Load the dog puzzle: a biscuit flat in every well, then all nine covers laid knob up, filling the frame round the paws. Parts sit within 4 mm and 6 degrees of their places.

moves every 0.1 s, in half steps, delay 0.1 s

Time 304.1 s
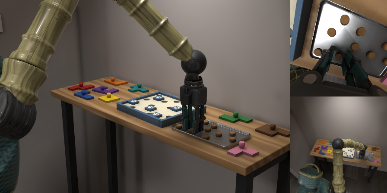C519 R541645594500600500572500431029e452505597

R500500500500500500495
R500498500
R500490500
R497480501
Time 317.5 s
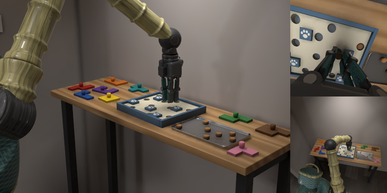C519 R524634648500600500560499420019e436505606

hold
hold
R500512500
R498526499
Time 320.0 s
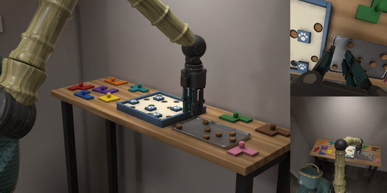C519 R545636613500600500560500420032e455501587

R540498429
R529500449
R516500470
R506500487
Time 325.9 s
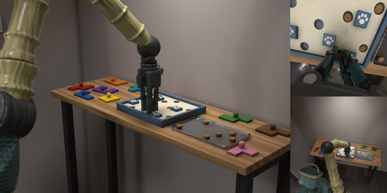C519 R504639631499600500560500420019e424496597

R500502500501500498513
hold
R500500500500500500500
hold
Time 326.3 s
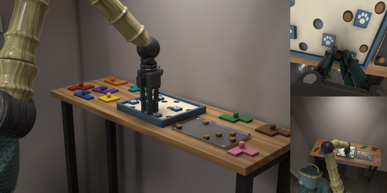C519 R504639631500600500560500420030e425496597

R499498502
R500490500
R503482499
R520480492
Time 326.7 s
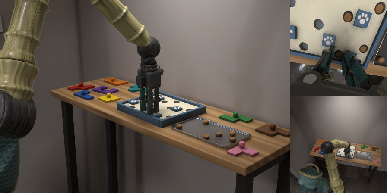C519 R504638631500600500560500420032e424496596

R542484487
R568492478
R589498472e565512494
R600502465e573518495
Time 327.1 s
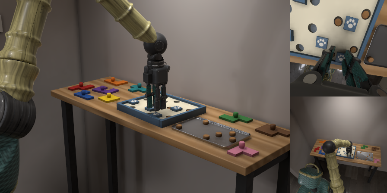C519 R512635628500600500560500420032e430496594

R604500465
R604500465
R604500465
R597500469
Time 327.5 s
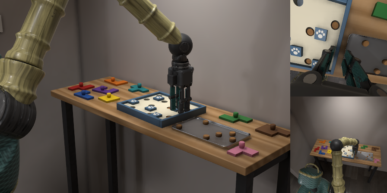C519 R535635620499600500560500420032e447500591

R587500472
R561498480e539520496
R538498487e523512501
R516498497
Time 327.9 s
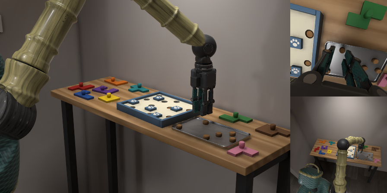C519 R553635614499600500560501420032e460505588

hold
hold
hold
hold
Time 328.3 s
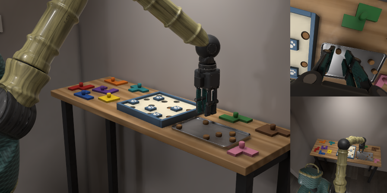C519 R555635613500600500560500420032e462505588

hold
R500526500
R500550500
R500546500
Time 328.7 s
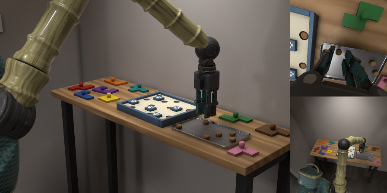C519 R555639613500600500560500420032e462506588

R498526499
R496508501
hold
hold
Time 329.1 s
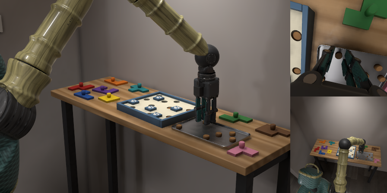C519 R555644613500600500560500420032e465508589

R500502500500500500490
R500502500500500500490
R500502500500500500490
R502502501500500500494
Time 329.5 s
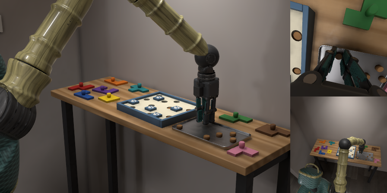C519 R555644614500600500560500420022e465508589

hold
R500502500498500499494
hold
R500494500
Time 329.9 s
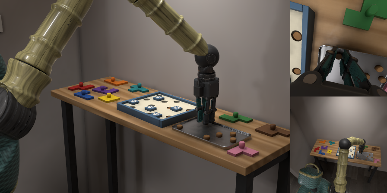C519 R555644614500600500560500420019e465508589

R500482500
R497464503
R491454514
R484460537
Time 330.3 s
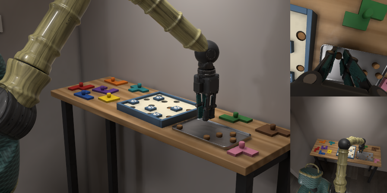C519 R555639614500600500560500420019e463507589

R474474559
R466490579e465508543
R459496594e462514553
R454498601e464518551
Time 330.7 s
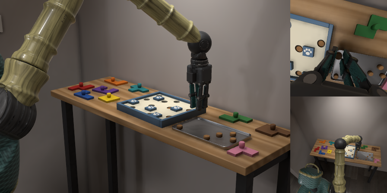C519 R549634628500600500560499420019e456506594

R457498600e465518548
R457500598e468520546
R457500598e469520544
R459500594502500501500e472520541
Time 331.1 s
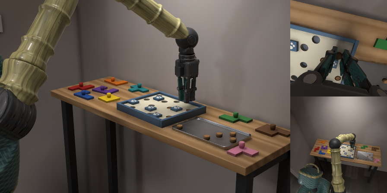C519 R540634650500600499560499420019e448510606

R463500580e476518536
R474500559
R486498535
R493498515
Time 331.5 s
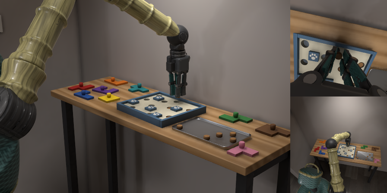C519 R533634666500600499560499420019e442514614

hold
hold
hold
R499516502
R501530503
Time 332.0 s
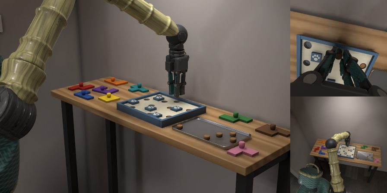C519 R532634667500600500560500420019e442514614

R501528503
R500514500
R498504499
R498500499500500500513
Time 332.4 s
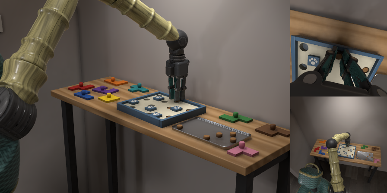C519 R533639667500600500560500420019e444517616

hold
R500500500
hold
R500498500
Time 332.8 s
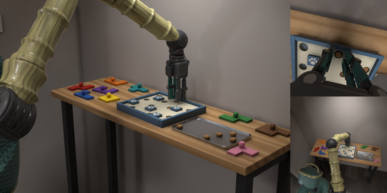C519 R532639667500600500560500420032e444517616

R500490500
R501482496
R506480483
R512482462
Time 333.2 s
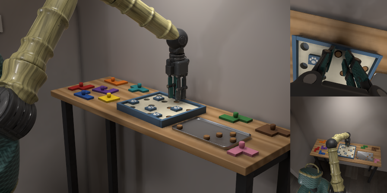C519 R533638667500600500560500420032e443516615

R523490436
R532496416e520478464
R536498404e524478459
R535500400e528478452
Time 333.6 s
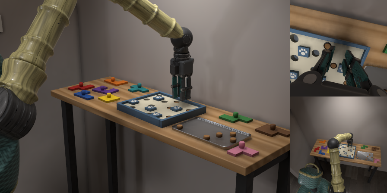C519 R537635654500600500560500420032e446511609

R536500398e531478451
R538500397e533480452
R537500399e533484450
R537500399e532486447
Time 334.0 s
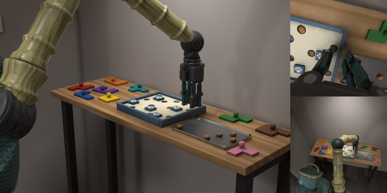C519 R545635632500600500560500420032e453506598

R537498399e531486449
R535500400e533488450
R536500398e532490447
R535500400
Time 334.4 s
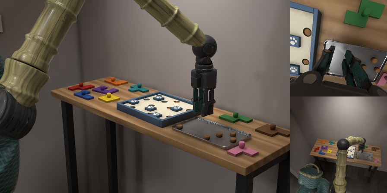C519 R553635610500600501560500420032e461503586

R535498406
R531498418
R521500442
R512500464
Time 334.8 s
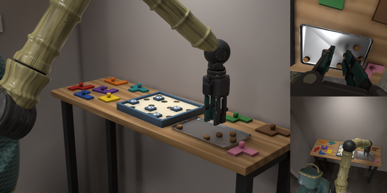C519 R561635589500600501560501420032e467502574

R505498485
R501498496
hold
hold
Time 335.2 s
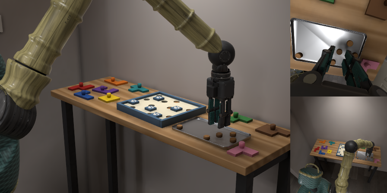C519 R563635584500600500560500420032e469502571

R501528498
R503552497
R503548497
R500524500
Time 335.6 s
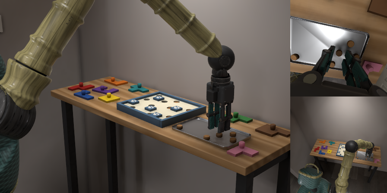C519 R563641584500600500560500420032e472504571

R496506501
R497500501
R500502500
R500502500500500500483
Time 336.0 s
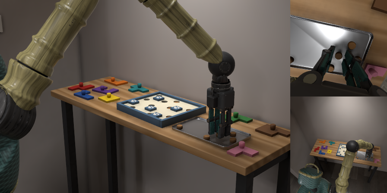C519 R563644584500600500560500420032e474505572

hold
hold
hold
hold
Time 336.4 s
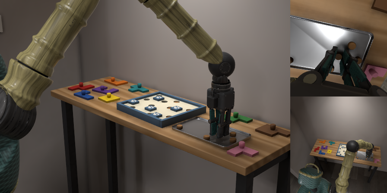C519 R563644584500600500560500420019e474505572

R500498500500500500494
R498494499
R498486499
R497472503
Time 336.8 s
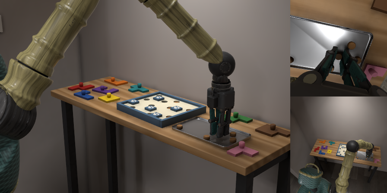C519 R563644584500600500560500420019e474505571

R493458508e474486508
R482458522
R468468540
R453482558
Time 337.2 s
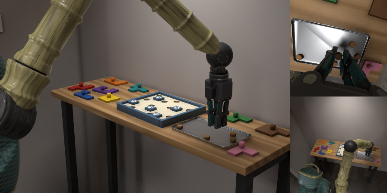C519 R561636587500600500560500420019e468502573

R440494573
R435498582
R432500585
R433498583e446496548
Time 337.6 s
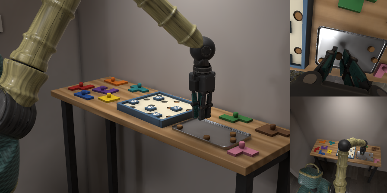C519 R548635603500600499560499420019e458500581

R433498583e445498547
R432500585e446500543
R432500585e447502539
R433498583e448504538
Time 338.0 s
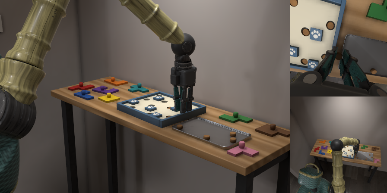C519 R533635622501600499560499420019e446499592

R433498583e445506539
R432498585
R435500584
R438500579e471500512
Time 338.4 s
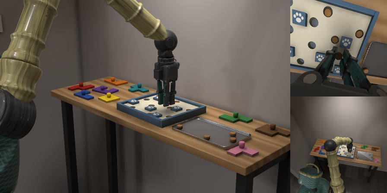C519 R518635640500600499560499420019e433501601

R442500576e492492493
R453498558e502492488
R469500538e499496497
R482500522
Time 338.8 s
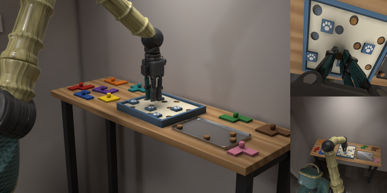C519 R507635654500600499560499420019e429501602

hold
hold
hold
R500512500
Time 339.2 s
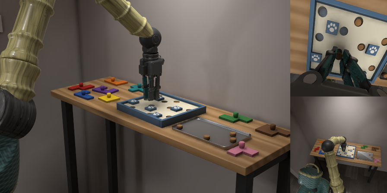C519 R506635656500600500560500420019e428500603

R500524500
R500524500
R500514500
R498504499
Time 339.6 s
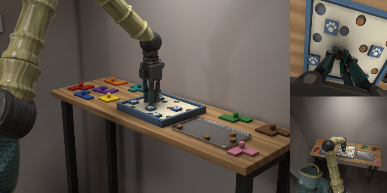C519 R506639656500600500560500420019e430502604

R498502499500500500513
hold
hold
hold
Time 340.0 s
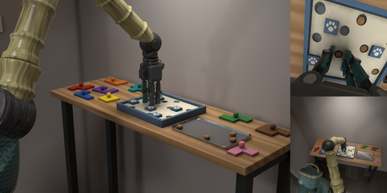C519 R506639656500600500560500420032e431502604

R500498500
R500492500
R501484498
R505480485
R514482469
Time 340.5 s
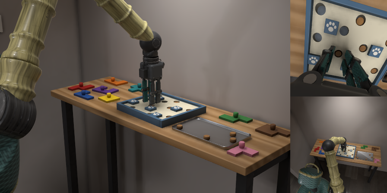C519 R506638656500600500560500420032e430501603

R524490447
R534496429
R540498416
R542500411
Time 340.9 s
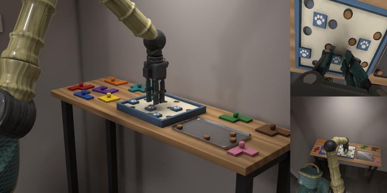C519 R511635645500600500560500420032e433498597

R543500409
R543500409e529488457
R542500411e528490459
R541500413e531490456
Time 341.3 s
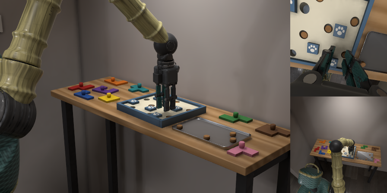C519 R520635625500600500560500420032e441495586

R538500418e529492457
R533500426e524494464
R523498449e516496476
R514498471
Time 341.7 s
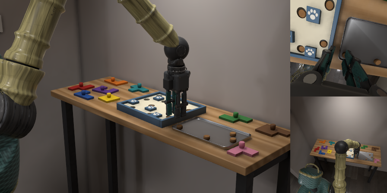C519 R528635607500600500560501420032e448493576

R506500487
hold
hold
hold
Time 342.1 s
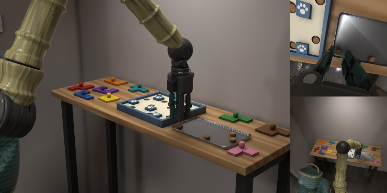C519 R531635603500600500560500420032e450492574

hold
R500526500
R500550500
R499548502
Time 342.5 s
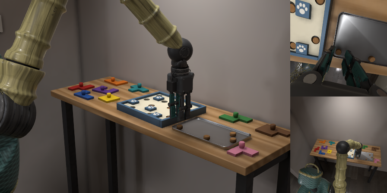C519 R530637603500600500560500420032e451493574

R499526502
R498508499
hold
hold
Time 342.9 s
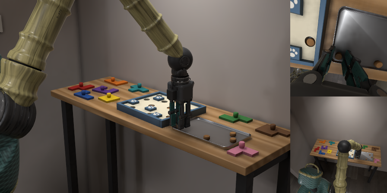C519 R531644603500600500560500420032e455496576

hold
R498506499500500500490
R498506499500500500490
R498506499500500500490
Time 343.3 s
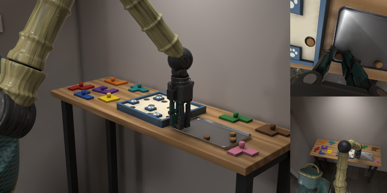C519 R531644603500600500560500420031e455496576

R500506500501500498494
hold
R500504500500500500494
hold
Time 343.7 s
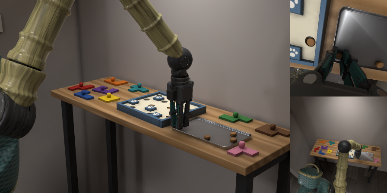C519 R530644604500600500560500420019e455496576

hold
R500500500
R500492500
R499478502
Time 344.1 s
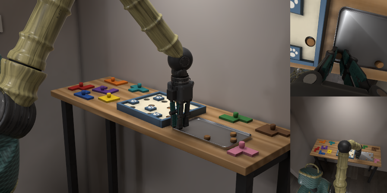C519 R531644604500600500560500420019e455496576

R496460505
R495456522
R492466544
R488480568
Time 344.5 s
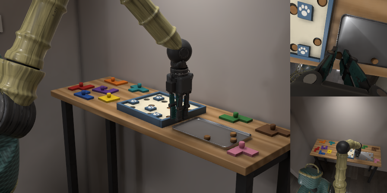C519 R530636607500600500560500420019e450493575

R484492587
R482498599
R481500603e478524562
R483500604e478524562
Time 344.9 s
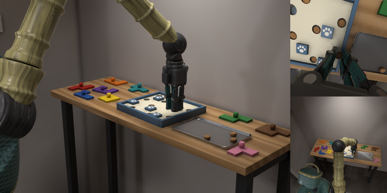C519 R527634626500600500560500420019e446496585

R481498603e482524555
R481498603e485526552
R483500602e486528550
R483500597e487528546
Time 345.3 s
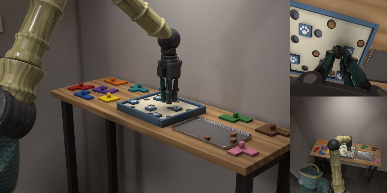C519 R523634648500600500560500420019e441501598

R484500587e488526542
R488500570e491522533
R493498548e496514520
R496500526e499508510
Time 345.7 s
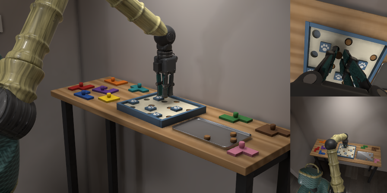C519 R520634666500600500560500420019e438507608

Re499502502
hold
hold
hold
R500514500
